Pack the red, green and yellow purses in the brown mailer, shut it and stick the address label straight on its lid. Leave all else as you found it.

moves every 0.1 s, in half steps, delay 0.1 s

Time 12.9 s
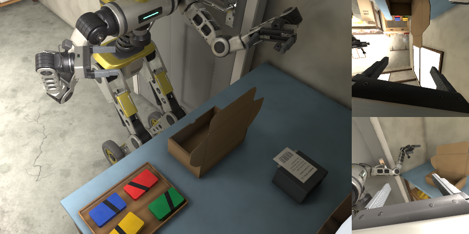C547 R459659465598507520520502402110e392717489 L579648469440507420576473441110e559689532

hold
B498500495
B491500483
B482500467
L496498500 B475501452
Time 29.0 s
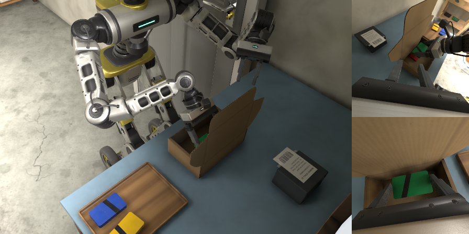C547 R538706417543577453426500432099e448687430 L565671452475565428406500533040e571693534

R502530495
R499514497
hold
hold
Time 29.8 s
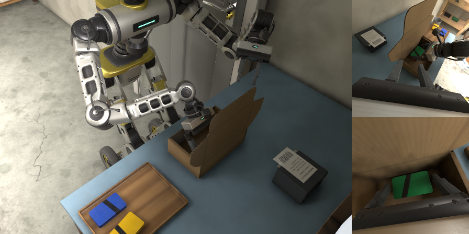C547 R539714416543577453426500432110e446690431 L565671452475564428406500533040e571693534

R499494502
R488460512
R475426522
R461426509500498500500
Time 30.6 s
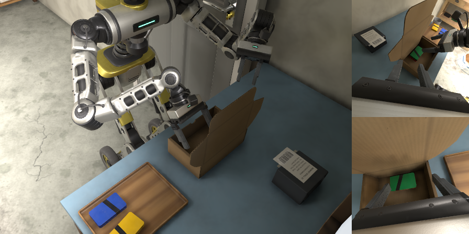C547 R526698413545577455429500430110e438684426 L565671452475564428406500533040e571693534

R429500424500492500500
R428500426500492500500
R428502426499492502500
R427506423499494502500
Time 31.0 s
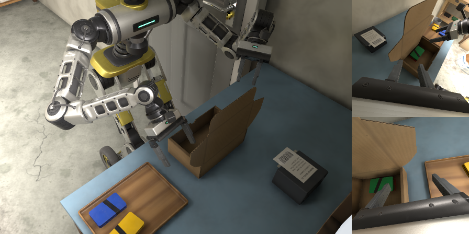C547 R510698396548577458433500425110e419682425 L565670452475564428406500533040e571693534

R429510424500496500500
R429514424500496500500
R429516424
R431516425500498500500
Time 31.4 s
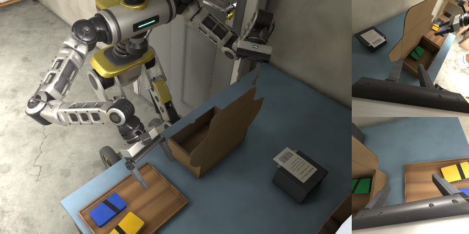C547 R494700380549577460436500423110e404678427 L565670452475564428406500533040e571693534

R431518425500498500500
R430516422500498500500
R429518424500496500500
R429516424
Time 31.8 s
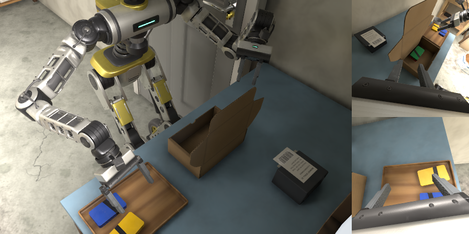C547 R478704363550577461438500422110e397676429 L565670452475564428406500533040e571693534

R435516429499498502500
R460510458
hold
hold
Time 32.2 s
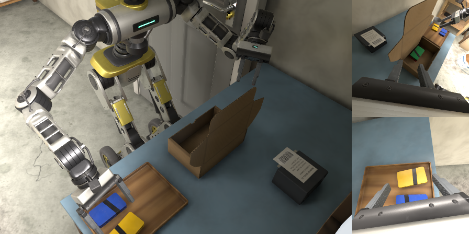C547 R467707351550578462439500421110e397675429 L565671452475565428406500533040e571693534

R502500501500500500500
hold
hold
R517528488
R532554477
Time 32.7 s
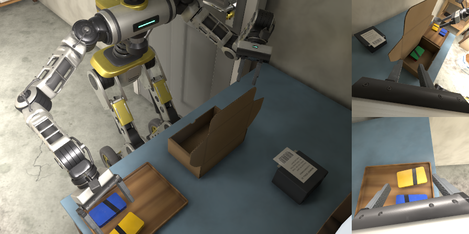C547 R467706351550578462439500421110e397675429 L565671452475564428406500533040e571693534

R532554477
R523536484
R517526488
R517522488
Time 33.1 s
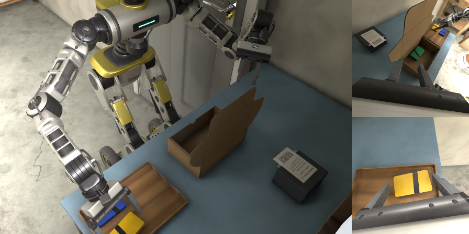C547 R473717347550578462439500421110e405680427 L565670452475565428406500533040e571693534

R510514492
hold
hold
R497500501500500500476
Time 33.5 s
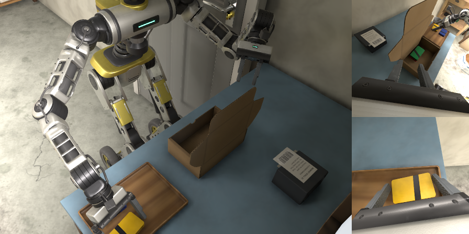C547 R475720345550577462439500421110e409681426 L565670452475565428406500533040e571693534

hold
hold
hold
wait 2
R501466503 L501494492498504499500
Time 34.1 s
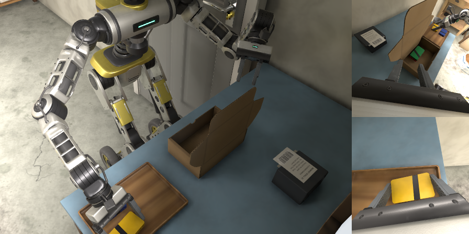C547 R475720345550577462439500421099e408681427 L565671452475564428406500533040e571693534

R507434510500502500500 L502488486495510498500
R522432530500504500500 L500486485495512496500
R539454555500504500500 L501488483495510496500
R549468572500504500500 L501488483495510496500
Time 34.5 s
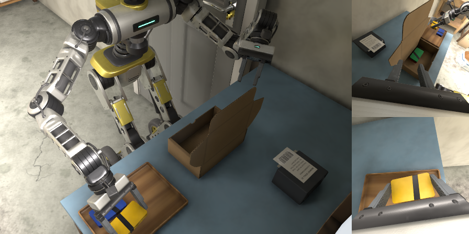C547 R479708350549578461438500422099e406678426 L566668449471563428408503539040e571691532

R557474583500506500500 L503488484495510496500
R560478586500506500500 L503486484495510498500
R560480586503506499500 L501488483495510498500
R558478585503506499500 L503486484495510496500
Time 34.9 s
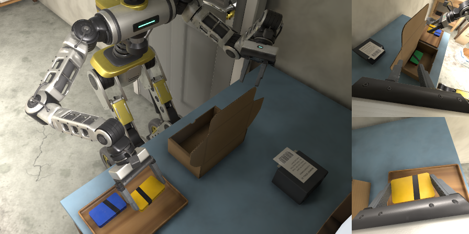C547 R491703368547577458434499425099e404677427 L566666446467561428412507546040e571688530

R560476586500506500500 L502488486495510496503
R562480585500506500500 L502488486495512496500
R566484582500506500500 L501488483495512496500
R570490578 L501488483495510498500
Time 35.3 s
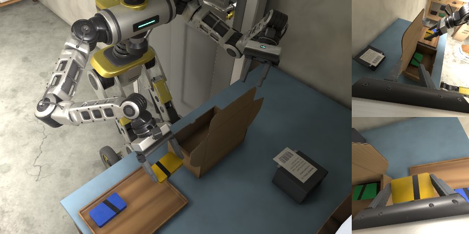C547 R504698387545577456430500428099e411679425 L566663442463560429416511554043e571685527

R574494575500504500500 L502488486495510498500
R576498574 L502486486495510496500
R577500572501502498500 L501486483495510496500
R577502572501504498500 L501488483495510496500
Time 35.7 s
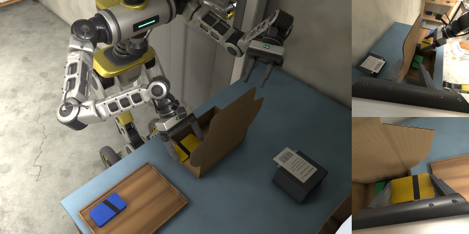C547 R521697403544577455429500430099e428682424 L567660439459558430421516560043e571681524

R576504569 L503488484495510496500
R567522552500502500500 L502488486495510498500
R553542528 L502488486495510498500
R534556507 L501488483495510496500
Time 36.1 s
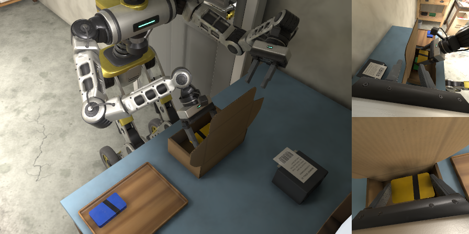C547 R535699415543577454427500432099e446683427 L567658436455557431426519564043e571676521

R520556494 L501486483495510496503
R509544491 L502486486495510496500
R504526495500500500500 L502490486495510496500
R501512498 L500494491
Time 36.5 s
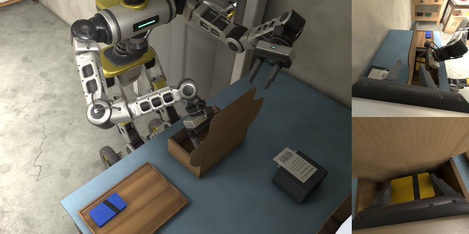C547 R540711415543577454427500432099e448688430 L568654432451556433433524570046e570671517

R500504500
L502498501500500500500
hold
L500500500
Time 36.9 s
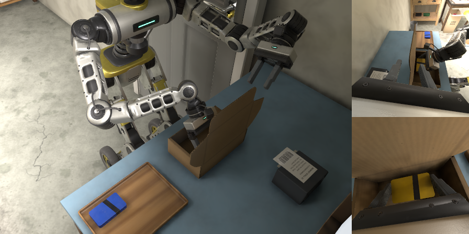C547 R541712415543577454427500432099e448688430 L568654431450556434434525571046e569669516

R500498500500500500511
hold
hold
hold
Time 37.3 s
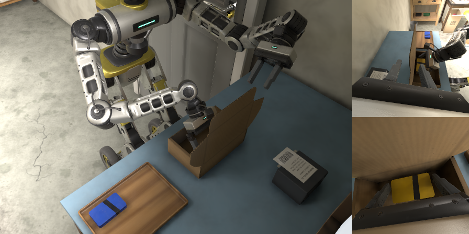C547 R540712415543577454427500432110e448688430 L568654431450556434434525571046e569669516

R497496503 L499502497500500500496
R479474521 L489514482
R457454542498500499500 L475528467500500500494
R440462556495500496500 L469530466
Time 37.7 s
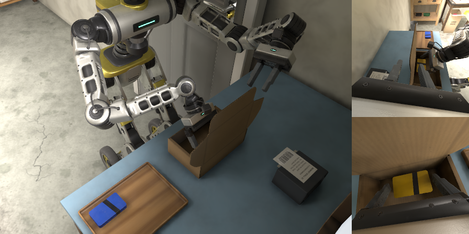C547 R537708418544577454427500432110e447688430 L566656428450556434434525571036e569670516

R433484562495502496500e455500488 L470526473500500500492
R445506550497502497500e462498492 L470524480
R464518532498500499500e472498494 L470522484500500500472
R484516517e486498496 L482514492
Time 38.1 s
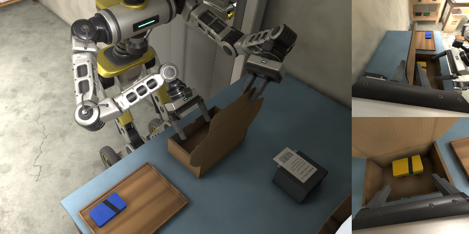C547 R525705430546574451427500432110e439687428 L559662423450556434434525571013e565673513

R495506506
hold
L499506497497500497500
L497508501480500482500
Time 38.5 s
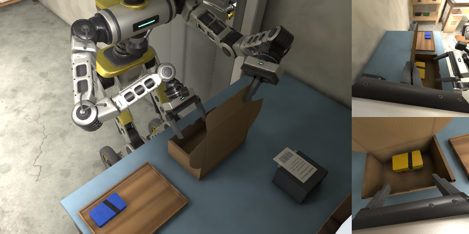C547 R524706431546574450426500432110e437687427 L558662422450556434434525571002e564674513

L493510506461500465500
L490514507449500453500
L490516507441500445500
L490518507437500441500
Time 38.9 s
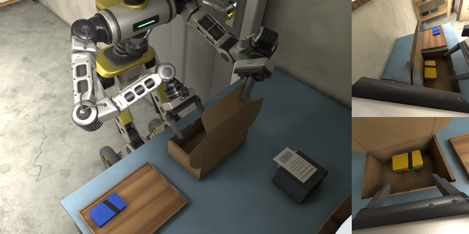C547 R524706431546574451426500432110e437687427 L556663424464545418447562557002e565685519

L491520505435500440500
L494520504435502440500e470580561
L495520502435502440500
L496518500439500442500
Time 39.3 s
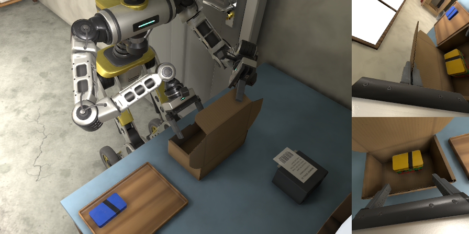C547 R524706431546574451426500432110e437687427 L554667426478513403484597517002e561704532

L496516500443500446500e508520554
L500510500463500466500e520498538
L504506500486498487500e512496517
hold
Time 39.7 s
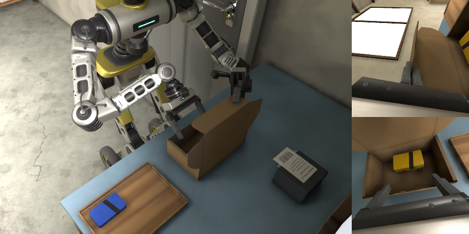C547 R524706431546574451426501432110e437687427 L554669426477487404515598483002e561709543

hold
L502494501523500521500e490500482
L502488501545500542500
L503486499554498551500
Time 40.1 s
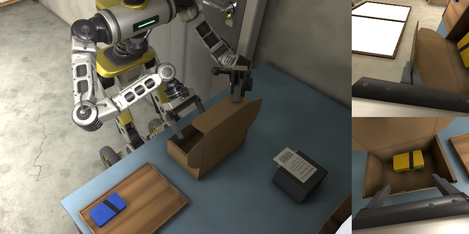C547 R524706431546574451427501432110e437687427 L554668426478497402504600496002e561709542

R500498500 L503488497556498551500
R495476502e504480491 L504488495556500551500e516448446
R491450500499494502490e500454480 L503490497549500546528
R481444483499482508500e476444476 L501496498531500529500
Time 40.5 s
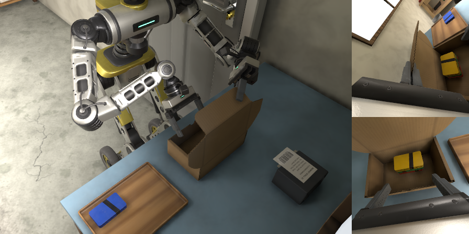C547 R523703432546574451427500431110e437685427 L555665425474528408467587536002e564700531

R475448463501468513476 L502498505
R472452446500458515500 L508488530
R469456438499452517486 L519480555502500501500
R466458434500450520500 L527486556513494506500
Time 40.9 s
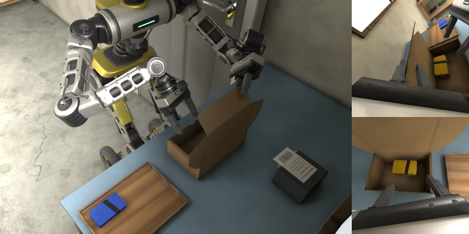C547 R517692423549579463447493415073e428674422 L556663430472534410460581543030e566696529

R466458434500450520488 L534498542524488511503
R468458435500450520500 L540510527537482515500
R471458434500448520490 L545518518546478519504
R481462435500448520500 L545522516550476520500
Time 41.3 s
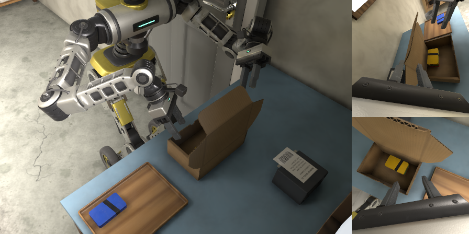C547 R510682408547586482484489402050e419666421 L564664438477551417448566554035e571691532

R496464435498448519495 L544522515552476521500
R513468438498448519500 L544520515552476521500
R523470440498452519495 L541518516548476520505
R525476450499460517500 L533516515542480514500
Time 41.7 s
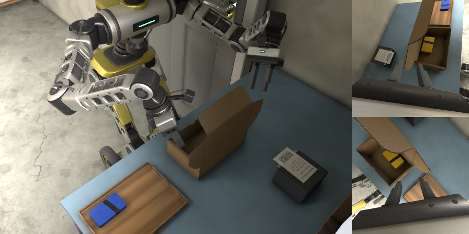C547 R510674394538592500525490404040e428658420 L574668442480576438429532562040e574678527

R524482461499468513500 L525512513534484513500e503454484
R523486464497472512500 L522510510528486511500e506454492
R518488471498478510500 L520508509523490508500e504462495
R508494486498488505500 L511504505511494505500e503480499
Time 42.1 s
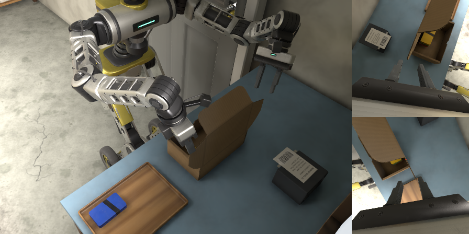C547 R515670386528595508549493413040e447647423 L579671444479587456419509558040e575668524

L502500501
R499502497
hold
hold
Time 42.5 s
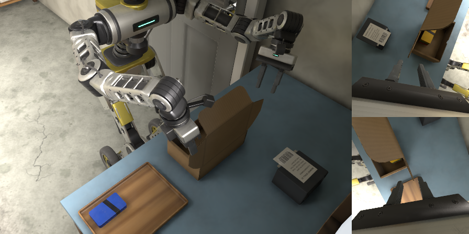C547 R516670384527596508551493414040e452644425 L580671445478588458418507557040e575665523

R503524499500502500500 L491522481500502500497
R503550497500504500492 L484546467
R504558500 L481554469500502500495
R504548511500500500494 L481544485500502500489
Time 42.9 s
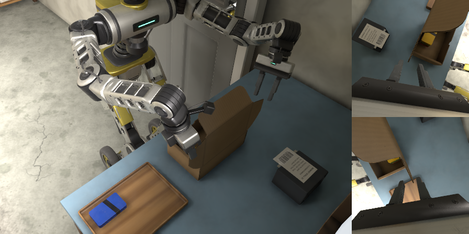C547 R516677384527596508550493414032e451648424 L578678440477588459419506558032e574667522

R502536516 L480534495
R498528514500500500474 L483526499500500500474
R496516509 L491514500
L497506501
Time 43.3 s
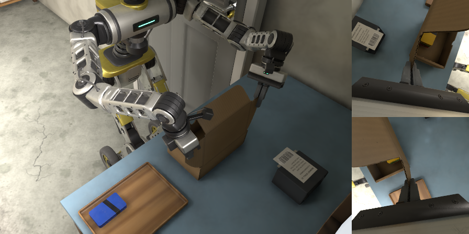C547 R517683387527596508550493414002e447654422 L574684439477588459419507559002e573672522

hold
R500508500502504501500 L498506499500494500500
R499508508503526499500 L489506504499474502500
R494510519503550497500 L481508509498450504500
